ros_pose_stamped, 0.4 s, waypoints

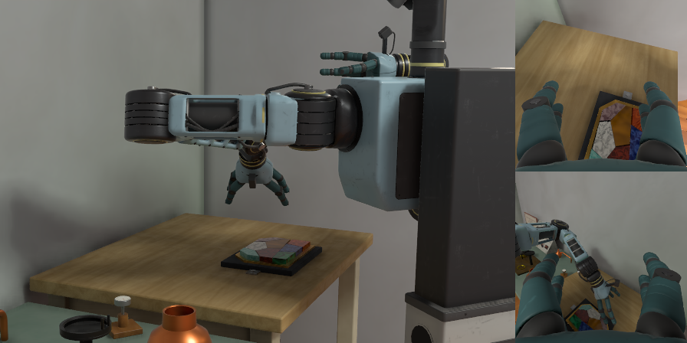R 336 32 427, 22 97 -7, 95 -20 23, 112, tips 19 -66 131, 19 66 131, -19 66 131, -19 -66 131. L 482 146 135, 60 -35 -72, -50 -86 0, 112, tips 19 66 131, 19 -66 131, -19 -66 131, -19 66 131. Base. Camera -1039 833 464, 90 -41 -16, -41 -91 1
right_pose: {position: {x: 0.3356, y: 0.0318, z: 0.4270}, orientation: {x: -0.517, y: -0.519, z: -0.578, w: 0.361}}
right_gripper: {position: 0.1117}
right_thumb: {thumb_x: 0.0186, thumb_y: -0.0658, thumb_z: 0.1312}
right_index: {index_x: 0.0186, index_y: 0.0657, index_z: 0.1312}
right_middle: {middle_x: -0.0186, middle_y: 0.0657, middle_z: 0.1312}
right_ring: {ring_x: -0.0186, ring_y: -0.0657, ring_z: 0.1312}
left_pose: {position: {x: 0.4820, y: 0.1460, z: 0.1353}, orientation: {x: 0.895, y: -0.241, z: 0.363, w: 0.100}}
left_gripper: {position: 0.1117}
left_thumb: {thumb_x: 0.0186, thumb_y: 0.0663, thumb_z: 0.1313}
left_index: {index_x: 0.0186, index_y: -0.0662, index_z: 0.1312}
left_middle: {middle_x: -0.0186, middle_y: -0.0664, middle_z: 0.1312}
left_ring: {ring_x: -0.0186, ring_y: 0.0665, ring_z: 0.1308}
base: {forward: 0.0000, left: 0.0000, turn_left: 0.000}

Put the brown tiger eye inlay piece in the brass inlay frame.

right_pose: {position: {x: 0.3344, y: 0.0322, z: 0.4273}, orientation: {x: -0.516, y: -0.519, z: -0.578, w: 0.360}}
left_pose: {position: {x: 0.4677, y: 0.1562, z: 0.1630}, orientation: {x: 0.894, y: -0.242, z: 0.363, w: 0.100}}
left_index: {index_x: 0.0186, index_y: -0.0655, index_z: 0.1311}
left_middle: {middle_x: -0.0186, middle_y: -0.0660, middle_z: 0.1315}
left_ring: {ring_x: -0.0186, ring_y: 0.0666, ring_z: 0.1307}
base: {forward: -0.0001, left: -0.0003, turn_left: 0.000}
